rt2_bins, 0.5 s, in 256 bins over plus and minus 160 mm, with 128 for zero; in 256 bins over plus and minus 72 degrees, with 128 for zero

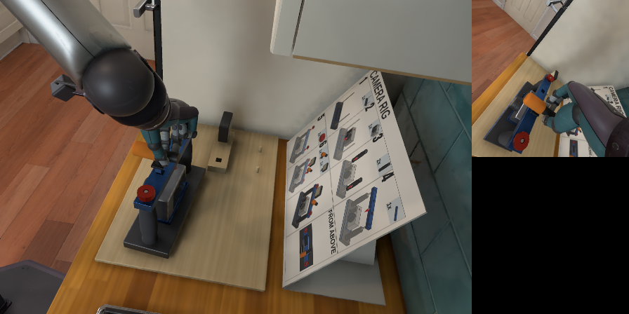R 528 161 200, 11 2 -99, -10 99 1, 13, tips 15 32 125, 23 60 126, 6 60 125, -10 43 56, -22 41 51. Camera 753 -267 643, -18 72 -68, 94 33 10

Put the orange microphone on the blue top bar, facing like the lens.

0 128 129 125 128 128 128 255 128 128 128 128 128 128 128 128 128 128 128 128 128 128 128
